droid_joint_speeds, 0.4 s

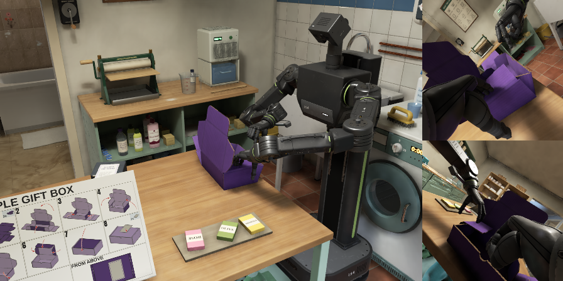R joints 33 31 -62 139 -12 -80 62, 443 -12 108, 52 22 -83, 81 18 56, 0, tips 21 40 69, 14 43 105, 5 36 66, -8 33 60, -19 33 53. L joints 82 40 -90 74 133 -57 -74, 576 114 85, 6 -24 -97, -1 97 -24, 75, tips 13 4 104, 18 -83 105, 3 -84 105, -10 -83 102, -23 -84 88. Torso joints 665. Base. Camera 1286 1137 765, -44 -80 -41, -87 49 -3

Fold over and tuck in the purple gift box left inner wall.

[-0.05, -0.02, -0.05, -0.08, -0.09, 0.08, 0.04, 1.00, -0.005, -0.003, -0.003, -0.001, -0.004, -0.003, -0.001, 0.002, -0.006, -0.001, 0.002, -0.007, 0.000, 0.000, 0.000, 0.00, 0.00, 0.00, 0.00, 0.00, 0.00, 0.00, 0.26, 0.000, 0.000, 0.000, 0.000, 0.000, 0.000, 0.000, 0.002, -0.002, 0.000, 0.000, 0.000, 0.000, 0.000, 0.000, 0.000, 0.000, 0.000, 0.000]
